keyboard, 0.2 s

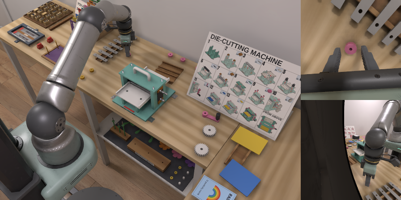R -164 949 1207, 0 100 0, -3 0 100, 41. Camera 981, -4 74 67, 100 5 0

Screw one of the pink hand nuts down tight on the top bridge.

> f14 s1
